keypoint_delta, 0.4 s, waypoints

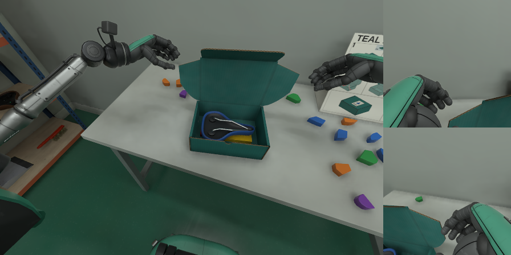R 340 270 382, -72 68 16, 20 -2 98, 29, tips 15 25 124, 21 69 125, 4 69 125, -12 69 122, -27 71 109. L -66 254 494, 82 57 0, -22 33 -92, 36, tips 16 -23 124, 21 -73 125, 4 -75 125, -13 -74 122, -27 -76 109. Base. Head 13 43. Camera 510, -2 77 64, 100 3 0

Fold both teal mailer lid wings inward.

R494499546486486503492487512t500498500i500502500m500502500r500502500l500502500 L498507527497492485483529461t500493498i500505499m500504499r500502500l500501500 B500500500 E499500
